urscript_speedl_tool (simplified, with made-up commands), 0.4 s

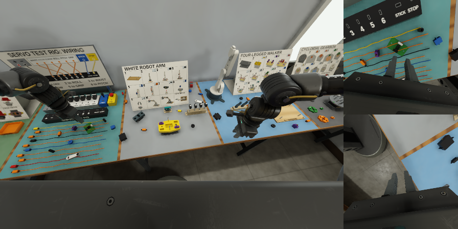R 325 529 254, 0 100 0, 15 0 99, 19. L -536 563 354, 1 100 0, 93 -1 -38, 22. Base. Head 0 55. Camera 1475, 0 82 57, 100 0 0

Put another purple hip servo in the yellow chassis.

right: speedl(in_tool([0.000, 0.000, 0.000, 0.00, 0.00, 0.00]), a=5)
right: rq_move(210)
left: speedl(in_tool([-0.070, -0.173, 0.078, 0.01, -0.01, -0.42]), a=5)
left: rq_move(203)
set_base([0.000, 0.000, 0.000])
set_head([0.00, 0.00])
